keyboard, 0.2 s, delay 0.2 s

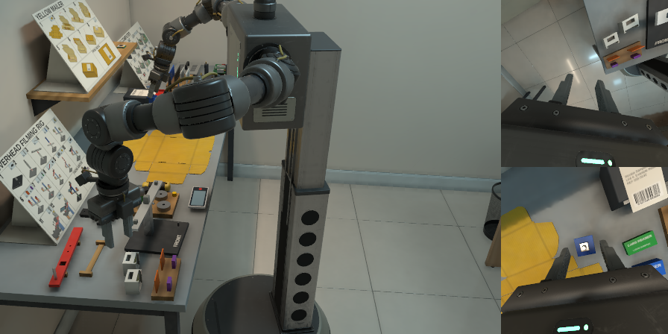R -402 853 2101, -33 94 8, 24 0 97, 56. L -278 734 925, -1 100 0, 62 0 78, 43. Base. Camera 1002, 2 50 86, 100 -4 0

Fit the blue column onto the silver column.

R> a2 f6 w1
